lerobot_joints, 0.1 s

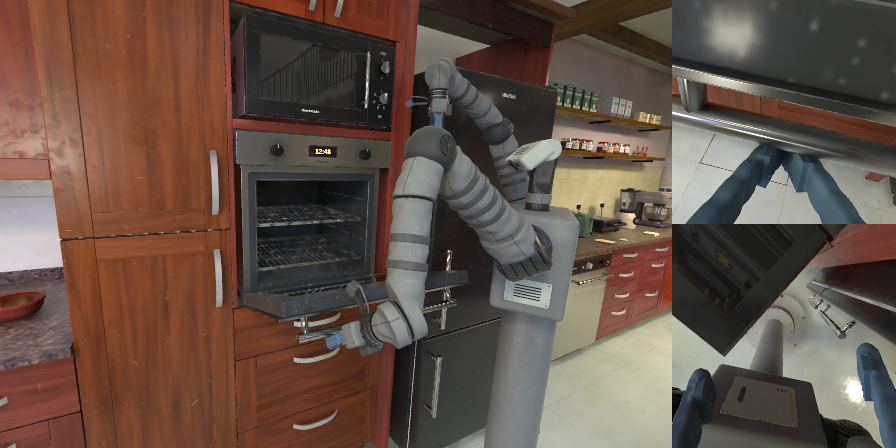R joints 160 4 -111 61 -87 153 151, 340 1 1472, 0 0 -100, 39 -92 0, 124. L joints 146 33 123 123 69 79 -11, 397 517 997, 77 -29 -57, -39 -92 -6, 0. Camera 20 1118 1418, 52 -83 -18, -84 -54 3
{"right_j1.pos": 159.8, "right_j2.pos": 4.5, "right_j3.pos": -110.6, "right_j4.pos": 60.5, "right_j5.pos": -86.6, "right_j6.pos": 152.6, "right_j7.pos": 151.3, "right_grip.pos": 100, "left_j1.pos": 146.4, "left_j2.pos": 33.2, "left_j3.pos": 123.1, "left_j4.pos": 122.6, "left_j5.pos": 68.9, "left_j6.pos": 78.6, "left_j7.pos": -10.8, "left_grip.pos": 0}

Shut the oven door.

{"right_j1.pos": 159.7, "right_j2.pos": 4.7, "right_j3.pos": -110.5, "right_j4.pos": 60.7, "right_j5.pos": -86.5, "right_j6.pos": 152.4, "right_j7.pos": 151.5, "right_grip.pos": 100, "left_j1.pos": 149.5, "left_j2.pos": 20.9, "left_j3.pos": 120.7, "left_j4.pos": 122.5, "left_j5.pos": 63.2, "left_j6.pos": 81.7, "left_j7.pos": 2.2, "left_grip.pos": 0}
